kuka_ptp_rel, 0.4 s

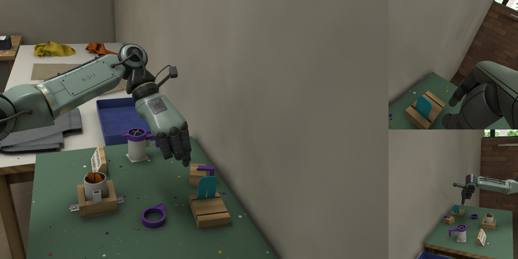R joints -7 30 73 -48 -101 102, 695 -91 147, 21 -17 -96, -20 -97 13, 7, tips 20 37 149, 21 75 150, 8 52 89, -13 48 80. Torso joints 776. Base. Camera 251 -673 597, 57 69 -45, 79 -61 5

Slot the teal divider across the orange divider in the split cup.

PTP_REL {A1 2.13, A2 9.34, A3 -16.13, A4 3.65, A5 -2.57, A6 16.42}
GRIP(7.7)
